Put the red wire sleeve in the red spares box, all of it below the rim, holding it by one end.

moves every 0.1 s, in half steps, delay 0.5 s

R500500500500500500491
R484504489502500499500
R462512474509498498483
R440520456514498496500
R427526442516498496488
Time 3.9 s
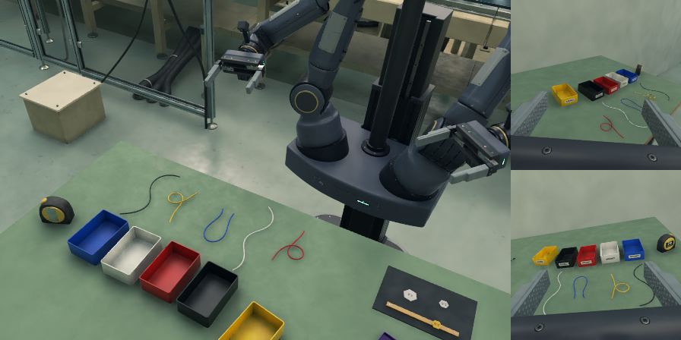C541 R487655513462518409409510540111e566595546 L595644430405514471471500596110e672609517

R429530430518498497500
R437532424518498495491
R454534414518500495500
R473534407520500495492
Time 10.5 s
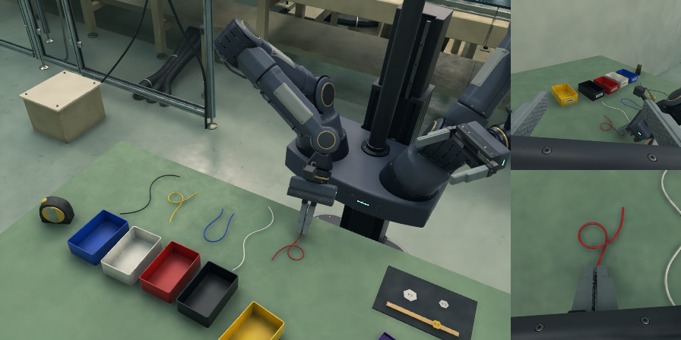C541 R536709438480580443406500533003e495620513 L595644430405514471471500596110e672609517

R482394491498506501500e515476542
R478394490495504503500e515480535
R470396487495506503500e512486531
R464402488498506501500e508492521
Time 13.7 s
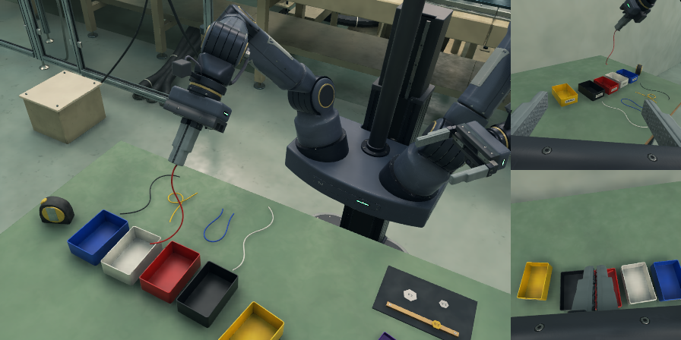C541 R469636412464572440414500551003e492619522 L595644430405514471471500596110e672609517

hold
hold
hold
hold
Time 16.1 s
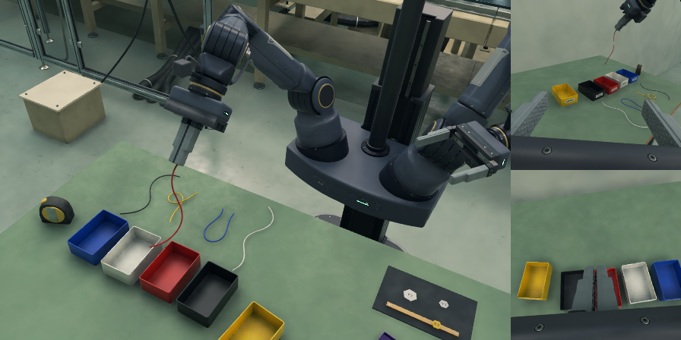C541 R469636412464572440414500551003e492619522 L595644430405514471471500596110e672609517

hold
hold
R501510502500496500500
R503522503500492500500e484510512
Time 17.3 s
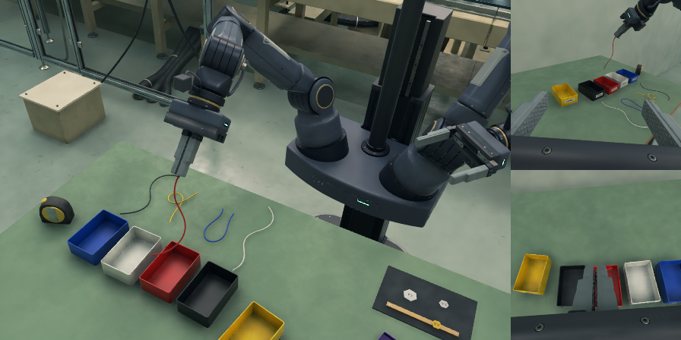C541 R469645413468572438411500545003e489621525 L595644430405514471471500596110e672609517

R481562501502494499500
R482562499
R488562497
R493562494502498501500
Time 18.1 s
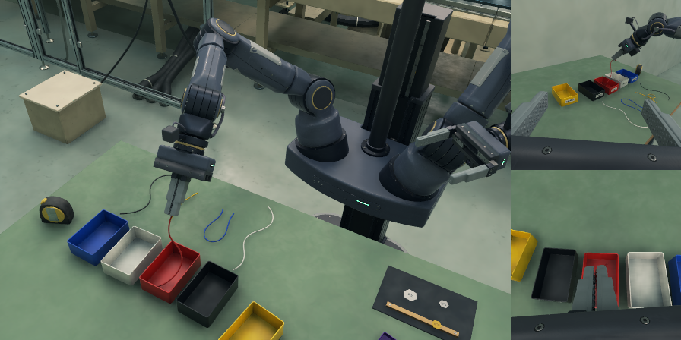C541 R463673413476573436406500535003e480631528 L595644430405514471471500596110e672609517

R503556488
R498552493e489530488 L501498502
R492550500
R491548504
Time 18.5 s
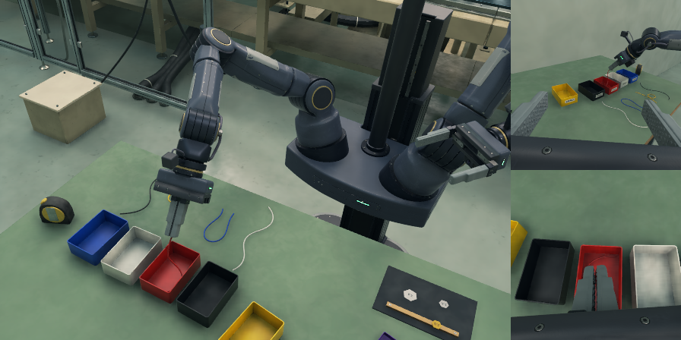C541 R463686410478575437406500534003e478636526 L595644430405514471471500596110e672609517

R495544505500500500500
R499540502
R500532500
R502522501
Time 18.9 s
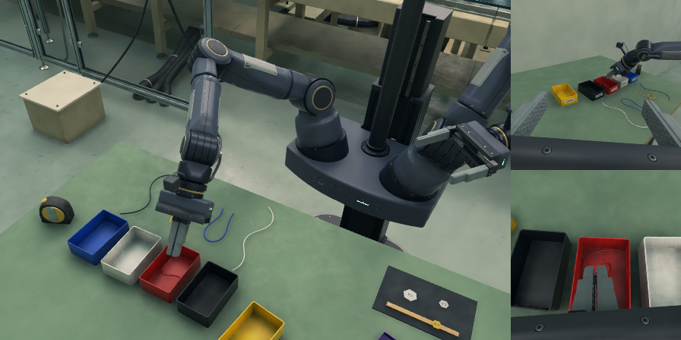C541 R463700408478575437406500534003e475643522 L595644430405514471471500596110e672610517

R501512502
hold
hold
hold
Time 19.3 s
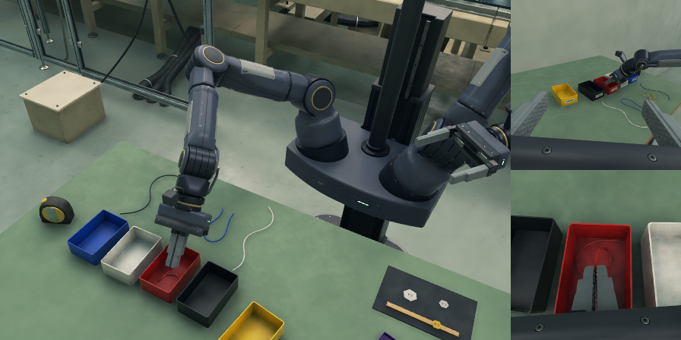C541 R462709408478575437406500534003e474646521 L595644430405514471471500596110e672609517

hold
hold
R500498500
hold
R500498500
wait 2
R501498502500500500509
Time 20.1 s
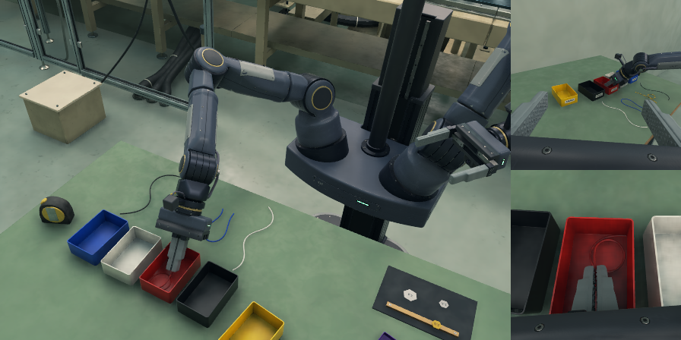C541 R462711408478575438406500534003e474647521 L595644430405514471471500596110e672609517

hold
hold
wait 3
R502494501
R503474505
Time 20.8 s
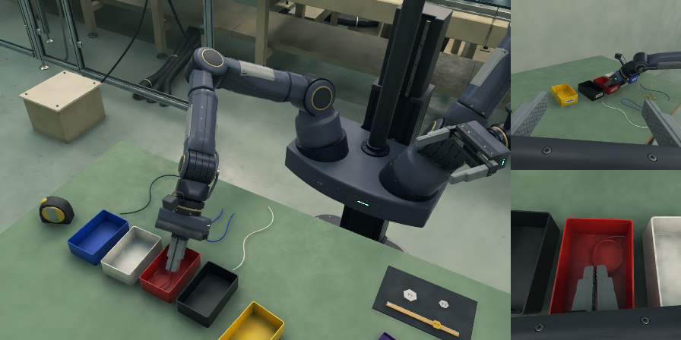C541 R462710408478575438406500534011e474647521 L595644430405514471471500596110e672609517

R504448509500498500540
R505424518502498501540
R509406526500500500540
R515400535500500500540
R515404542500500500540
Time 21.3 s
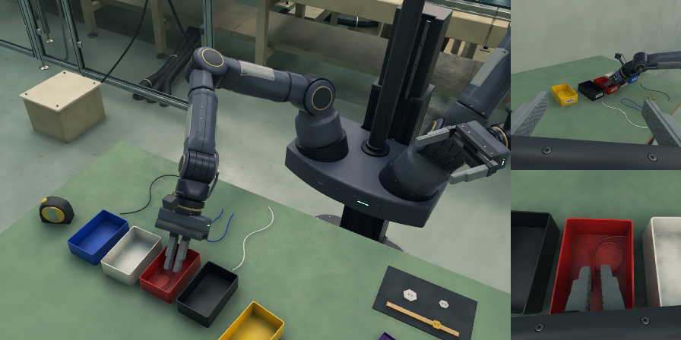C541 R462708408478575438406500534012e474646521 L595644430405514471471500596110e672609517

R514424539500500500540
R512442531500500500540
R507470519500500500540
R502490507500500500540
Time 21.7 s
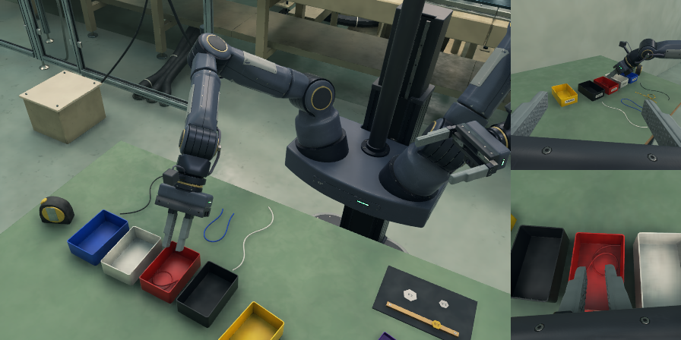C541 R463690413478575437406500533036e477636528 L595644430405514471471500596110e672609517

R502498501500500500535
hold
hold
hold
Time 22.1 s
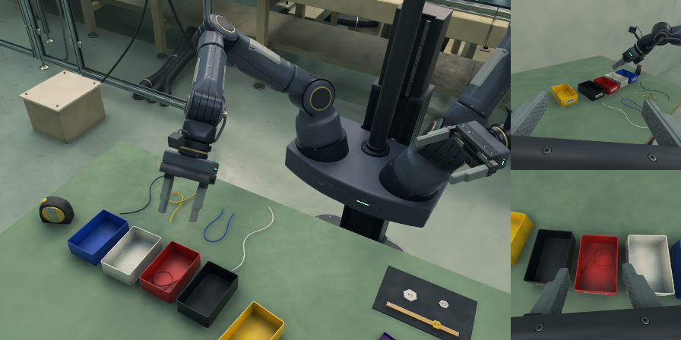C541 R466678420478575437406500533068e479630534 L595644430405514471471500596110e672609517

hold
hold
hold
hold
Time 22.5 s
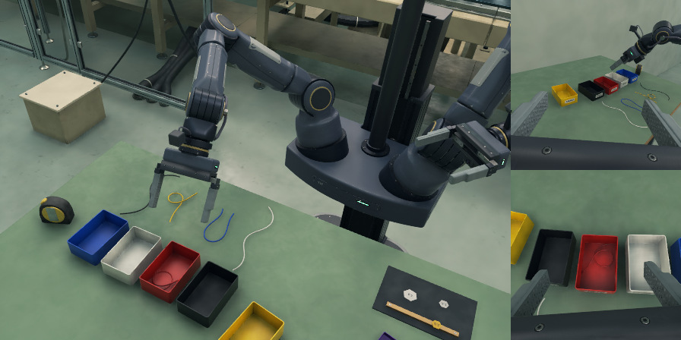C541 R466678420478575438406500533111e480630535 L595644430405514471471500596110e672609517

hold
hold
hold
hold
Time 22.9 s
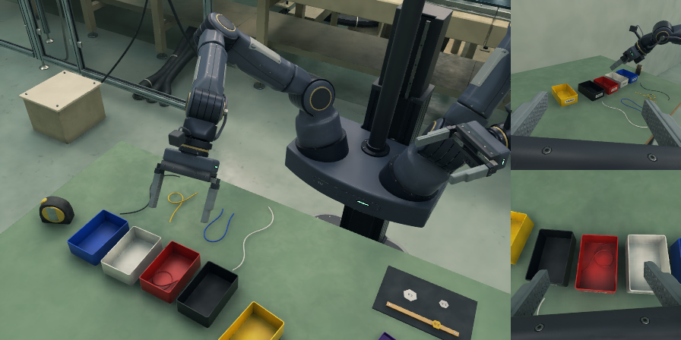C541 R466678420478575438406500533111e480630535 L595644430405514471471500596110e672609517

hold
hold
hold
hold
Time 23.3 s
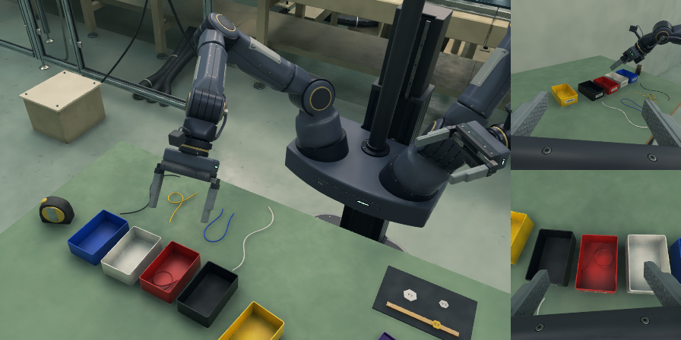C541 R466678420478575438406500533111e480630535 L595644430405514471471500596110e672609517

done
